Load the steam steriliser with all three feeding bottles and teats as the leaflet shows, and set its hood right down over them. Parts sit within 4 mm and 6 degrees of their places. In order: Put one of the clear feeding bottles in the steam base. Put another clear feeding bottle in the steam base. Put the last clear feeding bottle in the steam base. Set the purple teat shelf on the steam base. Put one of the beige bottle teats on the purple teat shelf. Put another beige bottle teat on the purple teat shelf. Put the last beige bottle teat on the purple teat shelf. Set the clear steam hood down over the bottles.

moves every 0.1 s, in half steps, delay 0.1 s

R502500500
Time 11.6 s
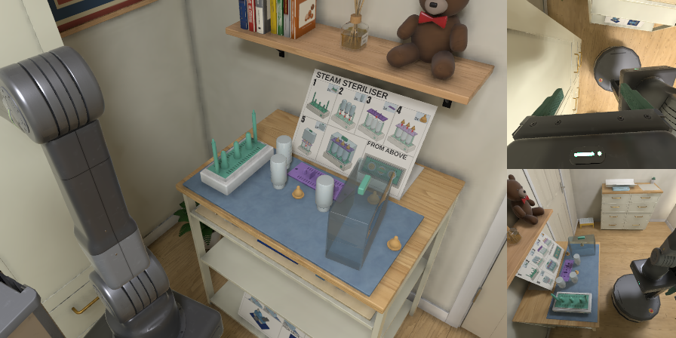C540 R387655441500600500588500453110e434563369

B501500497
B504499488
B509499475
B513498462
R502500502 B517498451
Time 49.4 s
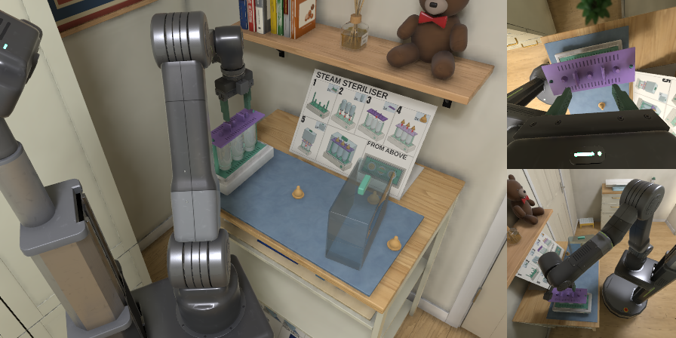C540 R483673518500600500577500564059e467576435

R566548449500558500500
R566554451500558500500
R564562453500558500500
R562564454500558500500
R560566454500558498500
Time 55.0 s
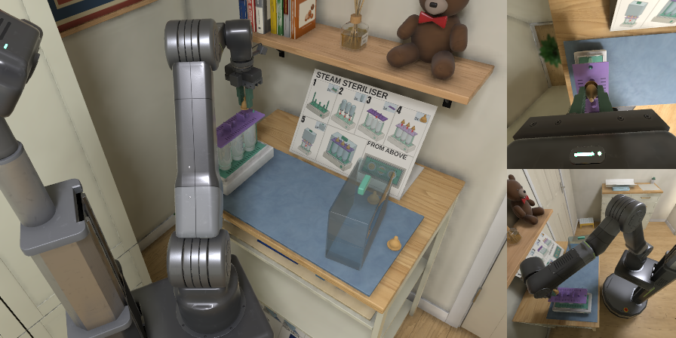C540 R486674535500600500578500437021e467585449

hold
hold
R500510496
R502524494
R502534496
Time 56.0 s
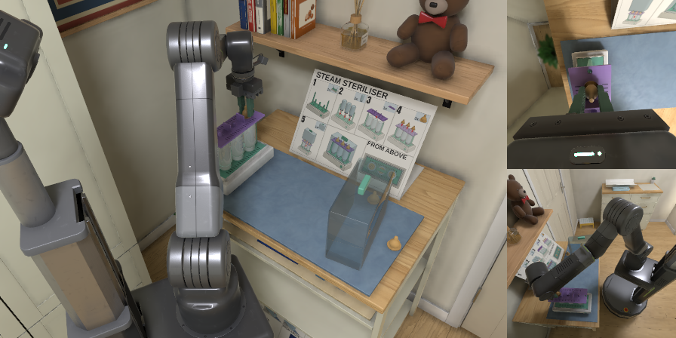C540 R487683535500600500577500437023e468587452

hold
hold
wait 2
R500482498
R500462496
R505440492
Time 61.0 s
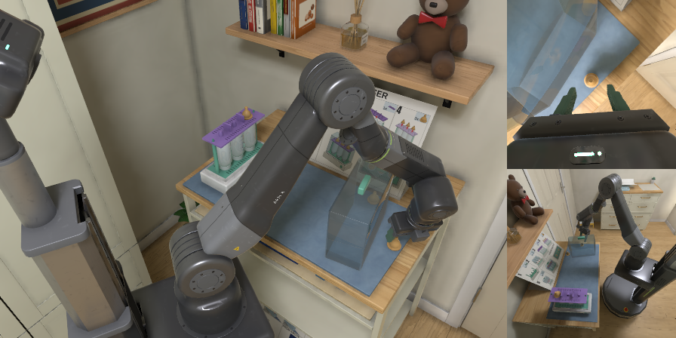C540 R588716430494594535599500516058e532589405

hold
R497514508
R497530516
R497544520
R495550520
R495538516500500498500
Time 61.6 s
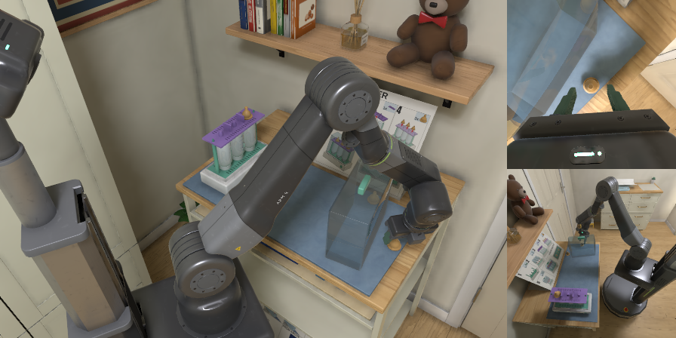C540 R587723433494594535599500515058e535592408

R497522510502500498461
R498510504
hold
R498500500
hold
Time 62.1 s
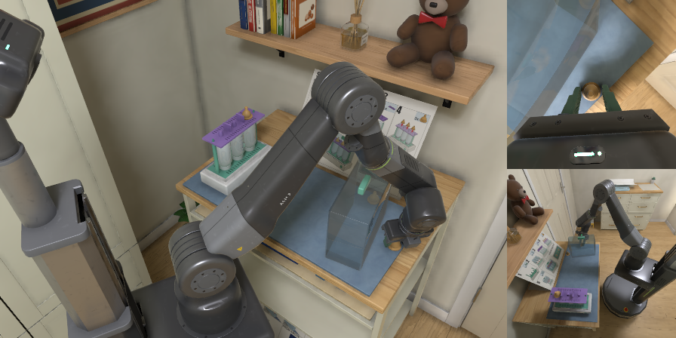C540 R587728435495593536599500516027e538595410

hold
hold
R498498500500500500492
hold
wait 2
R500480500
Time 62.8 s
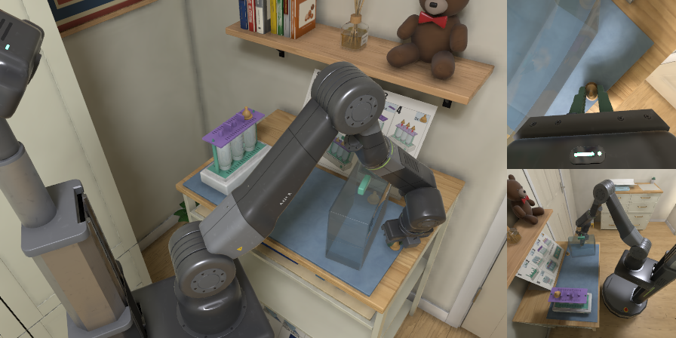C540 R587728435495593536599500516021e538595410

R500458498500500500507
R502430498500502500500
R506408500500504500500
R510394503500508500500
R510390507500510500500
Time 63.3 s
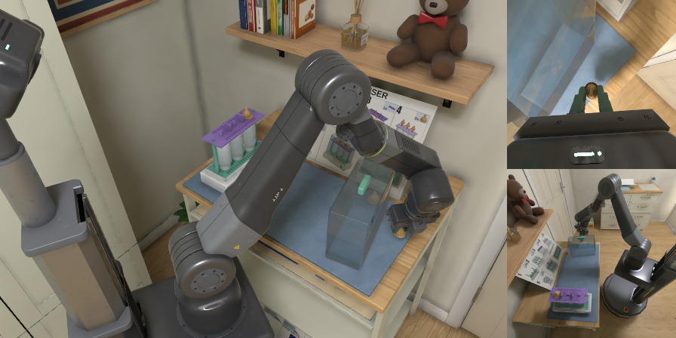C540 R588711435496593536599500513021e530588408

R501388512500512500500
R493390519500514500500
R478398530500516500500
R463406539500518500500
R444422550500518500500
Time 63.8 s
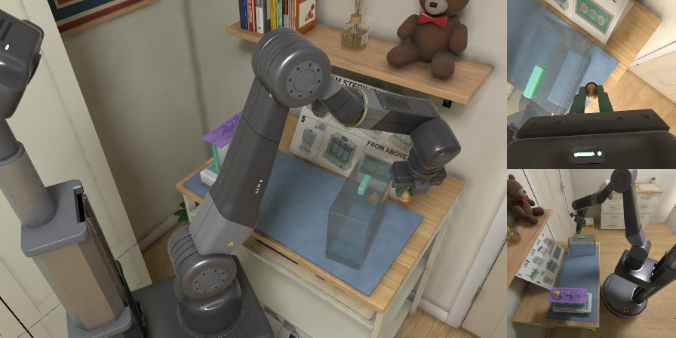C540 R586683441501593536600499500021e512576404

R431438559500518500500
R423456564500518502500
R417468566500518502500
R413478566502518500500
R411486566502516500500
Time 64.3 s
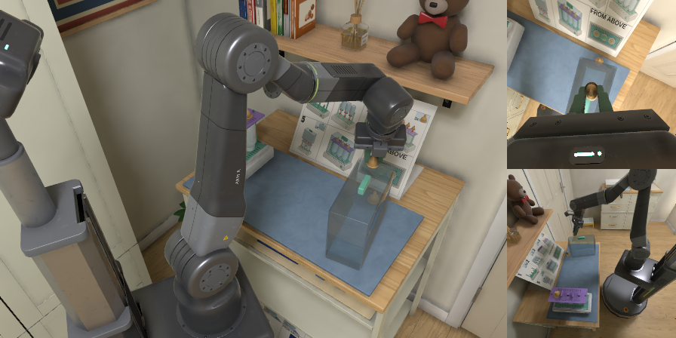C540 R567669457506594535598500482021e492568402

R411492566500514500500
R411494566500514500500
R411498566502516500500
R411500564502516502500
R411502566502514502500
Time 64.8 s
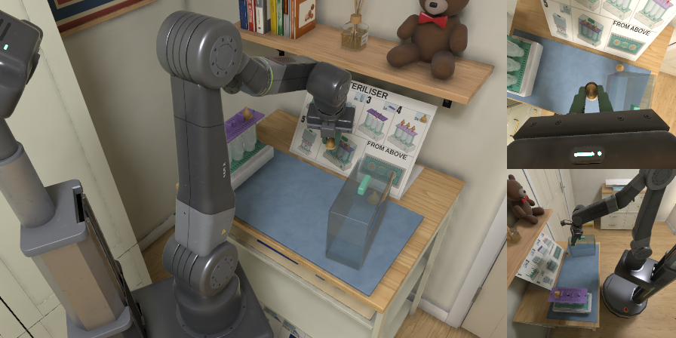C540 R543668475512593533595499468021e478565401

R413502566500514500500
R411504564500514500500
R411504564502514500500
R411506564502514502500
R413508564502514502500
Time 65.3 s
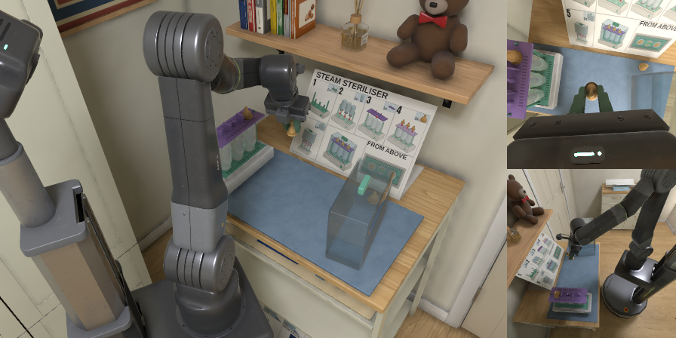C540 R518669493517593532590499456021e472565404

R413508566502514502500
R411508566500514500500
R411508564500514500500
R413508564502514502500
R415510562502512502500
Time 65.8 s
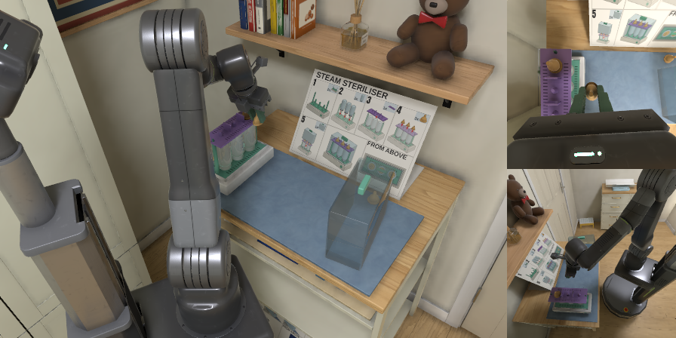C540 R494671511521593529583499444021e466568416

R419510558500512500500
R436508545500510500500
R460506529502506502500
R481502513
hold
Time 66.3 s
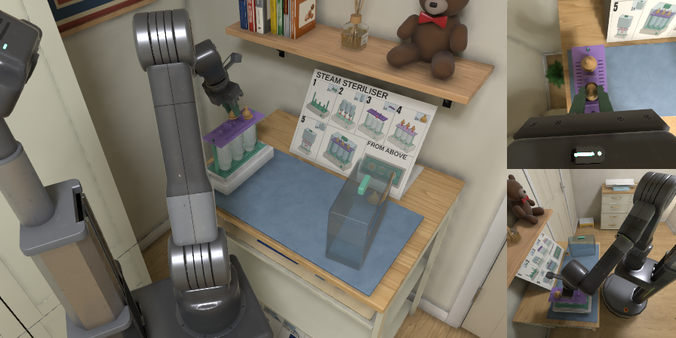C540 R477674523523593527578500437021e460572427

R500498498500500500500
hold
R502502498
R502512498
R502522498
R502532498500500498500
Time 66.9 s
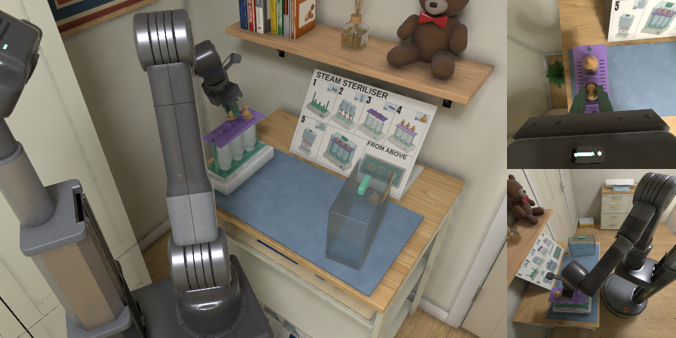C540 R477675523523593527578500437021e459573428

R502536498
R500528498
R500516498502500500521
hold
R502504498
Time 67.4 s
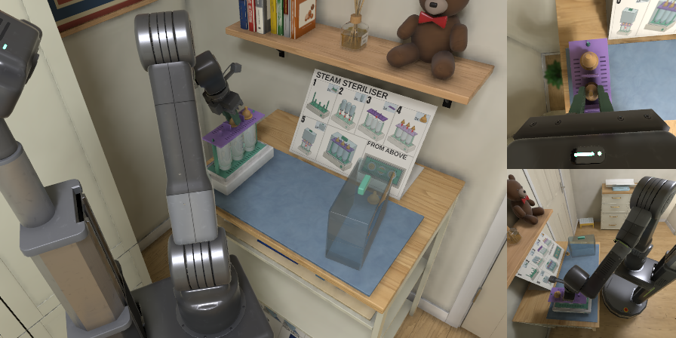C540 R477682523524593528577499437023e459575432

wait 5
R500500498
hold
R502500496
R502500496
R502500498
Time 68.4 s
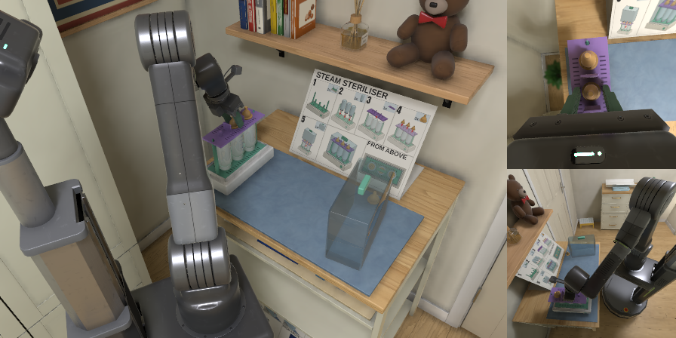C540 R478683523524593528577499437042e459575432

hold
hold
R496482494
R493464487
R490444479500500502500
R494436471498500502500
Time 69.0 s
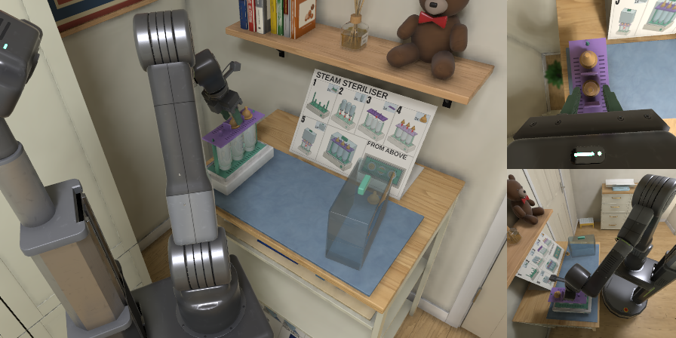C540 R477678522524593528577499437042e459574430

R523452462494500506500
R555482456489500509516
R578512456485498511500
R585532458485498511500
R589548463485500511500
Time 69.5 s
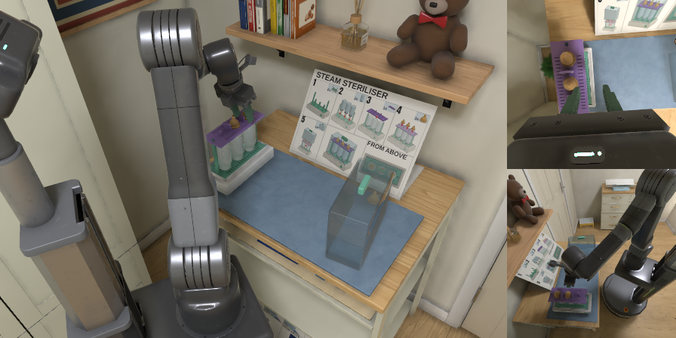C540 R488673511516597520578500438044e464570421

R589554467485500511500
R587558468485498511500
R584560470487498511500
R582560472487500511500
R582560474485500511500
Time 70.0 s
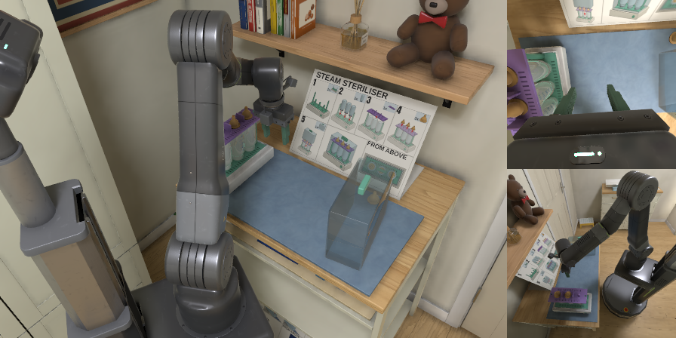C540 R512688503505600507579500439058e475574430

R584560474485498511500
R584560474485498509500
R584558474485500509500
R586554472485500511500
R588550472485498511500
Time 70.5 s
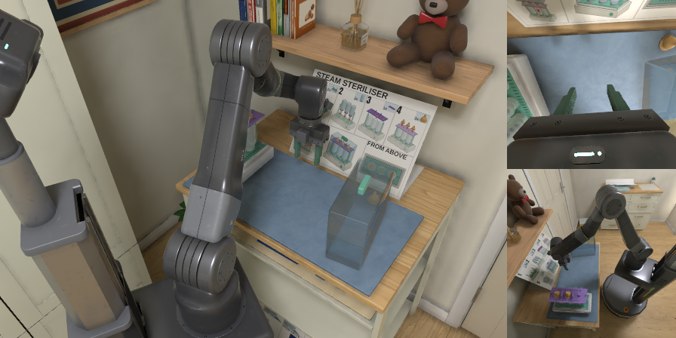C540 R535705497495600493579500439058e492585444

R590546473485498511500
R592538473483498511500
R596530473483498513500
R598518473483498513500
R600508471483500513500
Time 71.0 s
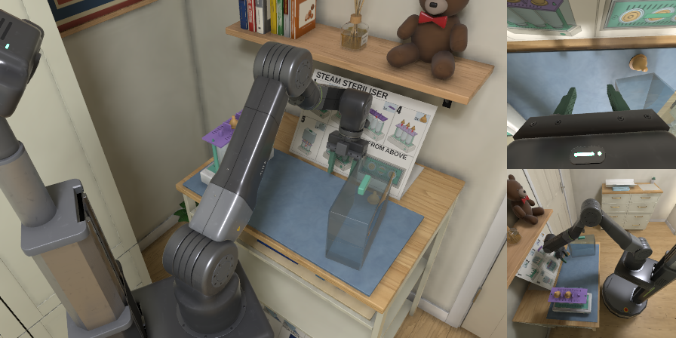C540 R560715490483596478581500441058e512602452

R599502469483500511500
R593498469483498511500
R572498475487498509500
R545498483492500505500
R521498490
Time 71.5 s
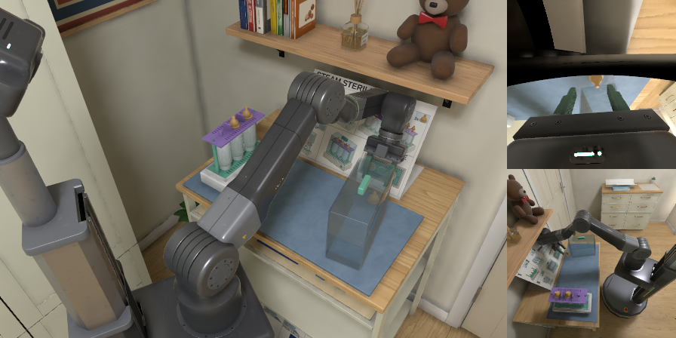C540 R584716484474590465581501441058e530622455

hold
hold
hold
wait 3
R498496498
hold
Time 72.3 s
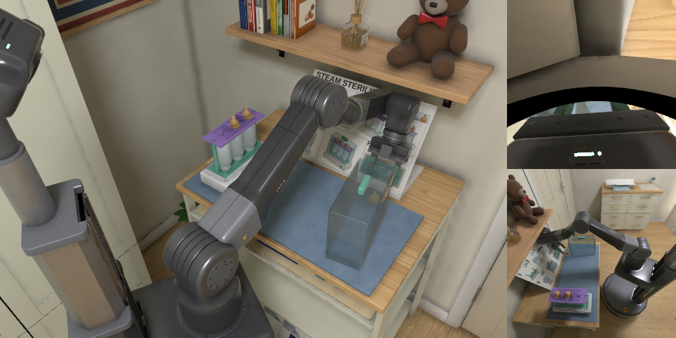C540 R585716483474589464581500441058e532624455

hold
hold
R495514492502498500500
R491530485
R488544479
R488548479
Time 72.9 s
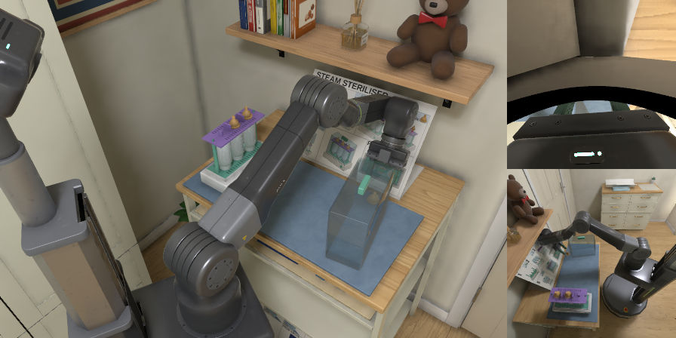C540 R584722481474590464581500442058e532624455

R489536483
R493520489500500500461
R494508494
R498504496
hold
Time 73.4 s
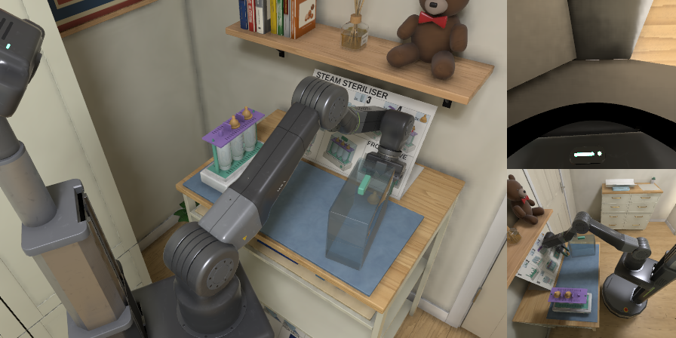C540 R582728478474590464581500442058e533625455

hold
R498498498
hold
hold
R498498498500500498492
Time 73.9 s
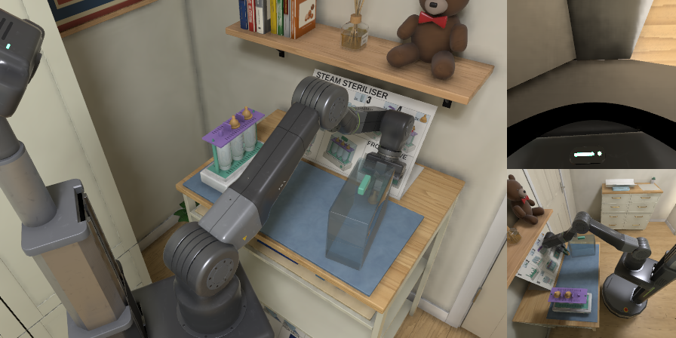C540 R582728478474590464581500442024e533625455

hold
hold
hold
R500484498
R496466500502500500507
R479452506
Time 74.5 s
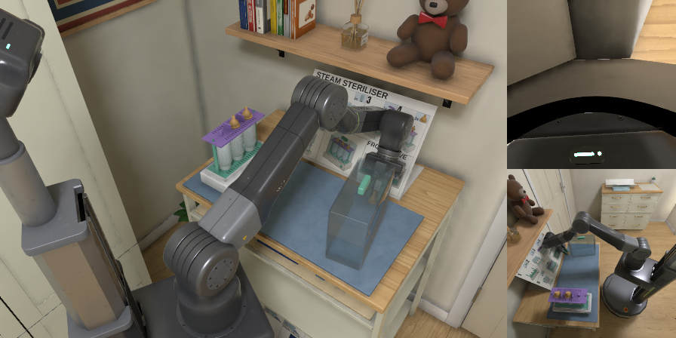C540 R582727478475590464581500442021e532624455

R459450515
R436460525
R420472528
R410478527500502502500
R404480523500502502500
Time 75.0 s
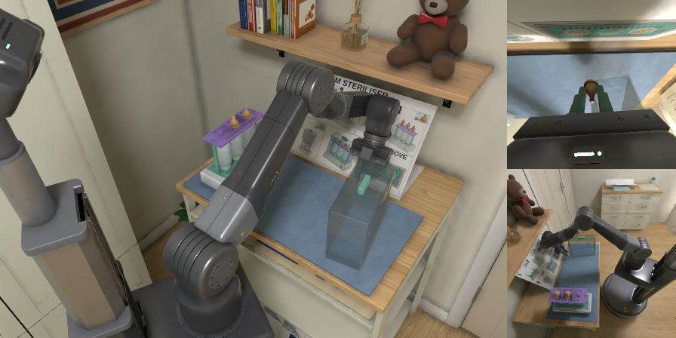C540 R567716484475590465581500442022e520611455

R401482515
R397482506
R398478498500502500500
R398472496
R400466499
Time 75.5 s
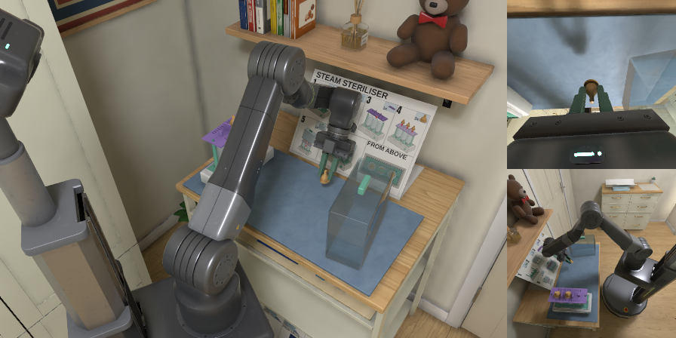C540 R542711487474590465581500441022e507601455

R404460503500502502500
R407454511
R409448515
R411446515500502500500
R413444516
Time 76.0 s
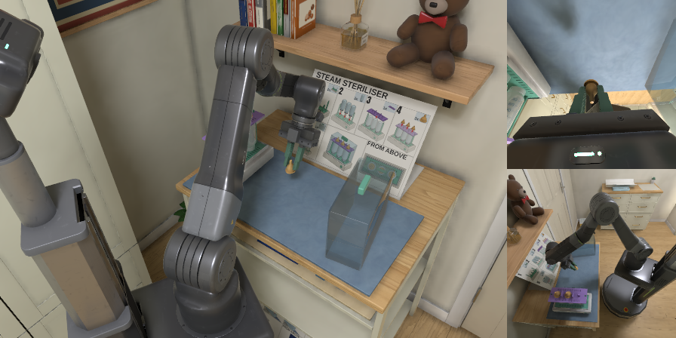C540 R517701489474590465580500440022e491589450

R415442516500502502500
R414440518500502502500
R416442522
R416444526500502500500
R415446532
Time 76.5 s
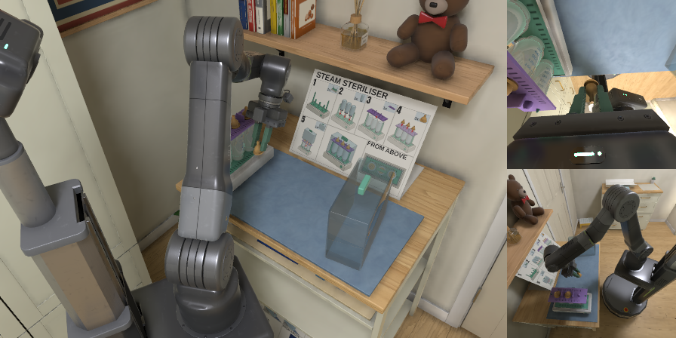C540 R493685494473590465579500439022e478582443

R415452538500502502500
R418462546
R426474551500502502500
R445486542
R466494528502502500500
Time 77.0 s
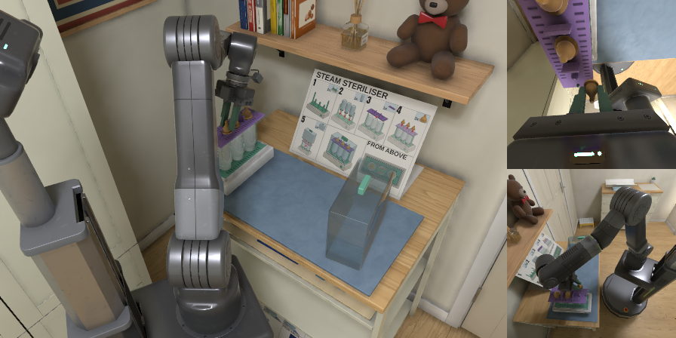C540 R471674506473590465578500438022e468581444

R485498513
hold
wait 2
R500498498
R500500498
R500510498498500500500
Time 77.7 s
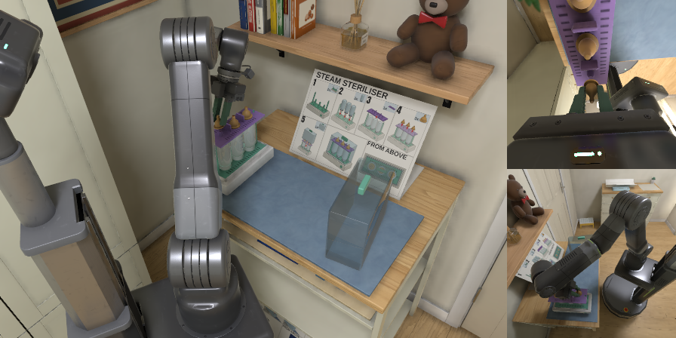C540 R466674510472590466578500437022e466583446

R500522500
R500532500
R502534498
R502526498
R500516498500500500521
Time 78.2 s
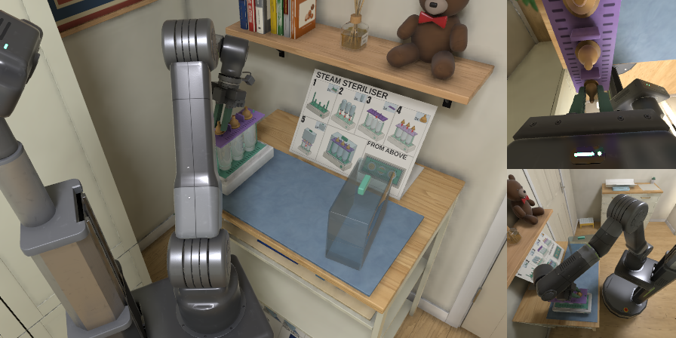C540 R467680510472590465578500437022e466585449

R500512498
R500504498
hold
hold
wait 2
R504484504
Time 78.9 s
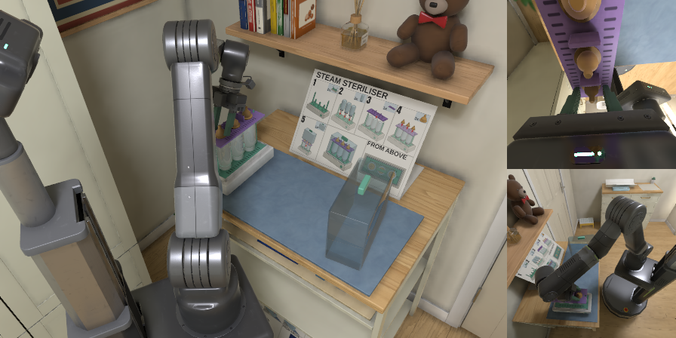C540 R467682510472590465578500437043e466586450

R509466511
R519448515
R531436514502500498500
R552440496504498496500
R572452471506498494510
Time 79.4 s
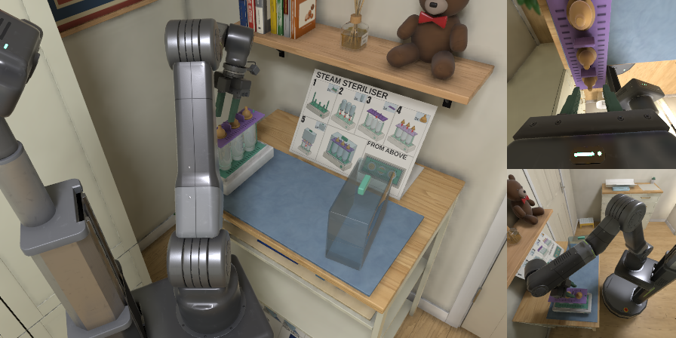C540 R474669513474591467578499437043e469584447

R582468452508496495500
R587480442509496493500
R585490438509496493500
R583496434509496493500
R583500434509494493500
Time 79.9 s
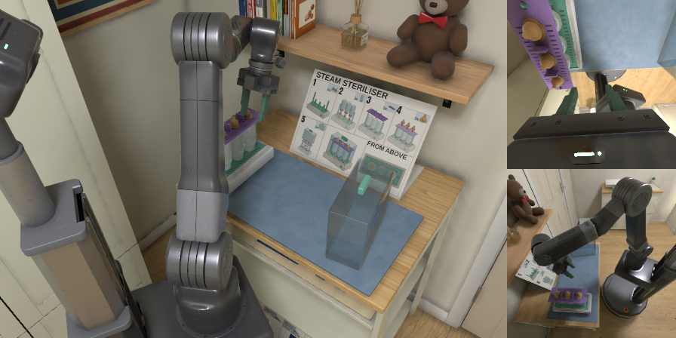C540 R494665500479594473580500440053e474577436

R583500434511494491500
R583502434511496491500
R583504432509496493500
R581506432509496493500
R581506432511496493500
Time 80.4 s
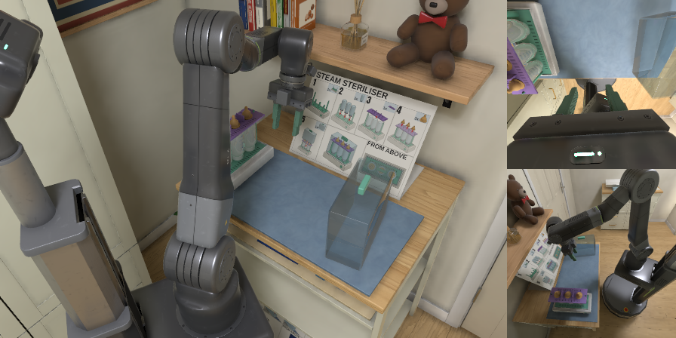C540 R517666483486597481582500443053e480572423

R581504432511496493500
R581506432509496493500
R581510432509496491500
R581512432511494491500
R579514432511494493500
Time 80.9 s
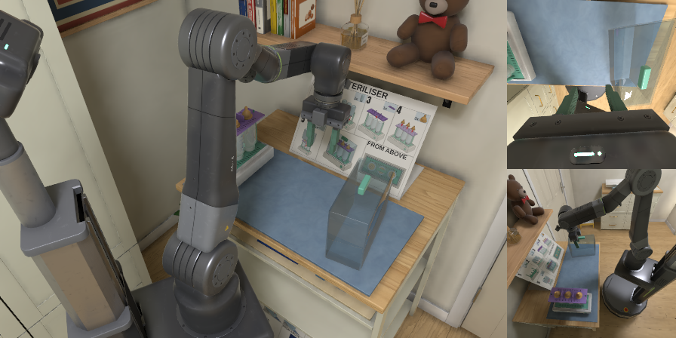C540 R539668465493599490584500446053e484569413

R579516434511496493500
R577522436509496493500
R571524439509496493500
R554522454506498494500
R532516470504498496500
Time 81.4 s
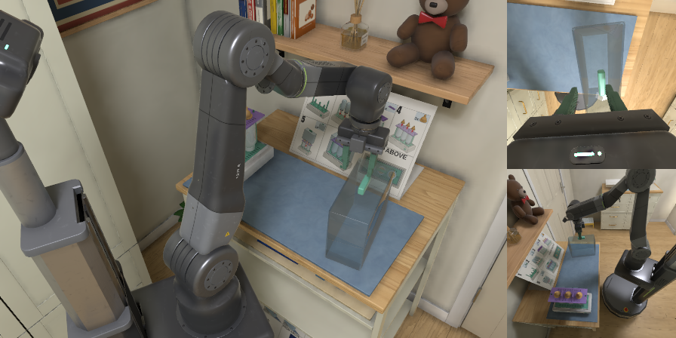C540 R560674448499600499587500450053e491569408

R515508487
hold
hold
hold
hold
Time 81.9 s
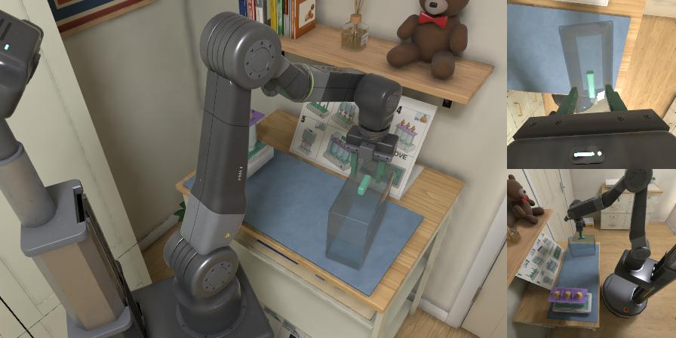C540 R563675445500600500587500451053e493569407

R498508500
R498518500
R498528500
R500530500
R500526500
R498516498502502500460
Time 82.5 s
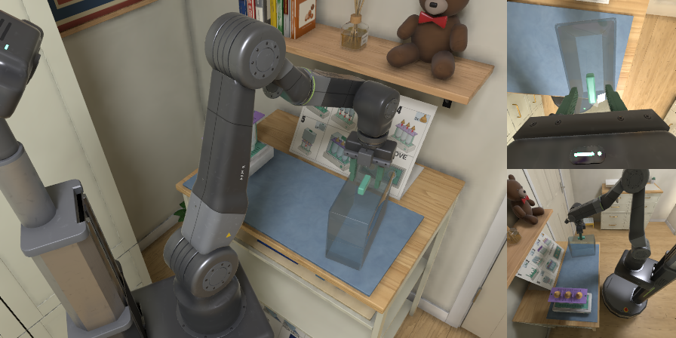C540 R563681446500600500587500451053e495571409

R498508498502502500460
R498502498500500500460
hold
R498498500500500500462
hold
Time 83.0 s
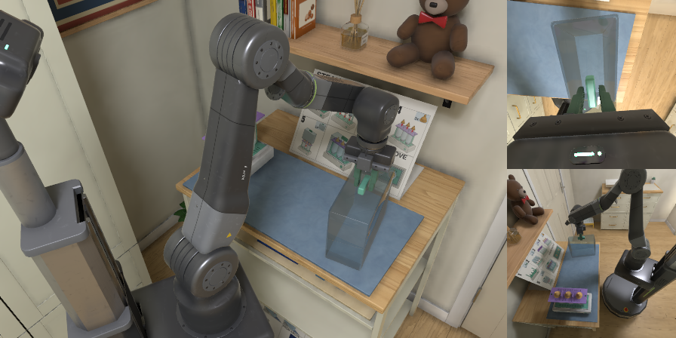C540 R563683446500600500587500450016e496571410

hold
hold
hold
hold
R500482500
R498460502
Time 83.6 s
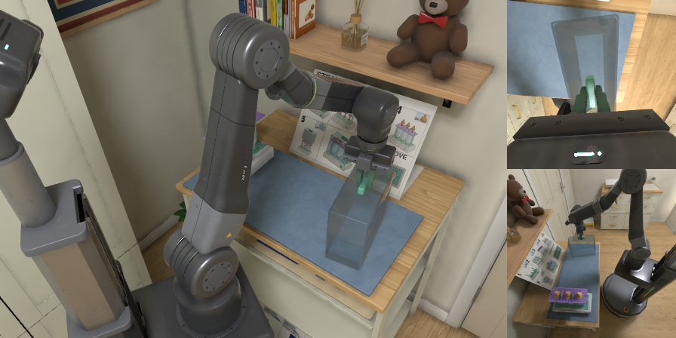C540 R563683446500600500587500450016e496571410

R485432509
R470414522
R453412539500502498500
R442424550500504498500
R436432557
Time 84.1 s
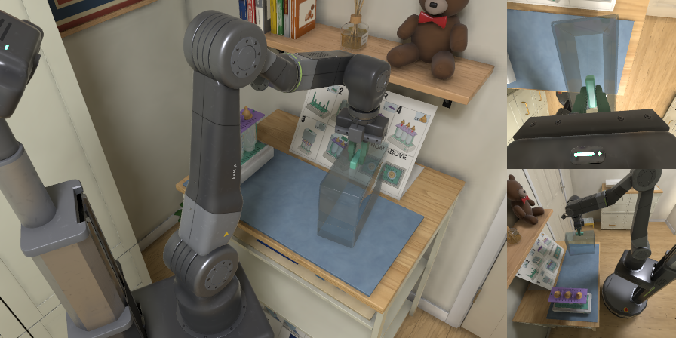C540 R556664452500600500586500449016e487568405

R431438559502504500500
R429442561
R427444563500504502500
R427446563500504502500
R427448565502504500500
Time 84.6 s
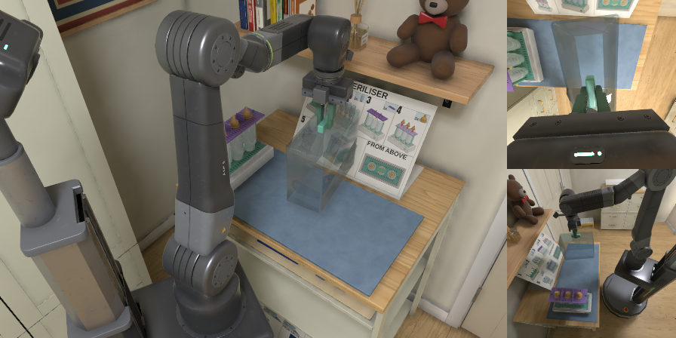C540 R537648469500600499584500446016e478566403

R427450565
R427452565502504500500
R427454565
R425454567500504500500
R425456567500504500500
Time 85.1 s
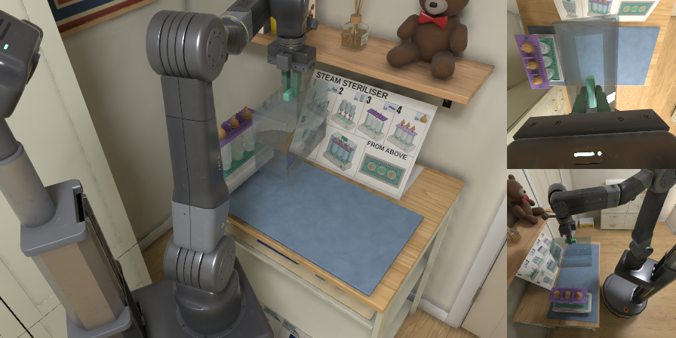C540 R517635486500600500582500443016e473566405

R425458567500504500500
R425460567502504502500
R423464568502504502500
R423470568502504500500
R421476570500504500500
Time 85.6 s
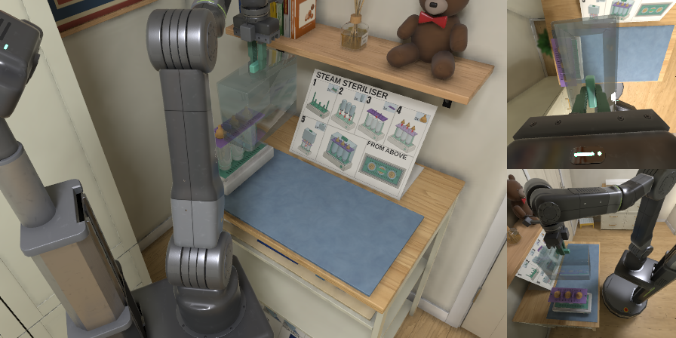C540 R496625505500600500580500440016e470568415

R421488568500504500500
R427498565
R444504550502502500500
R464506531
R483502513
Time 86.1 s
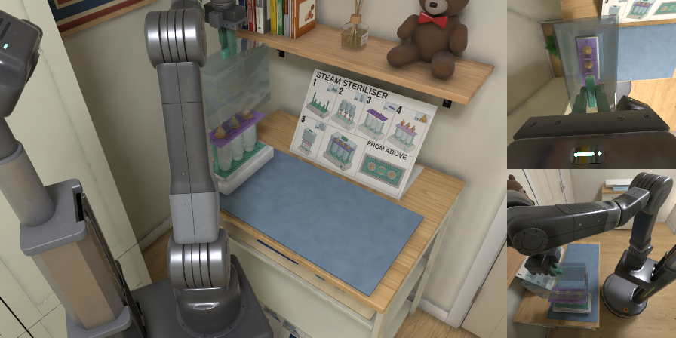C540 R478624522501600500578499437016e464573430

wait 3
R500498498
hold
hold
R502498496
hold
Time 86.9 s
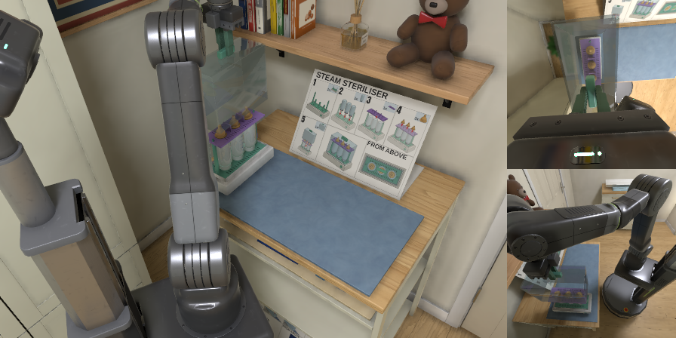C540 R476624523500600500578500437016e464574431

hold
hold
R498514498500502502500
R498532498
R500552496
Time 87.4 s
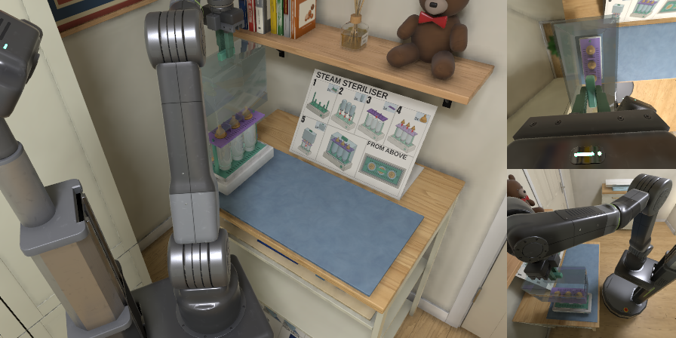C540 R476627523500600500577500437016e464574431

R500564496
R500570496
R500570498
R500570498
R500570498
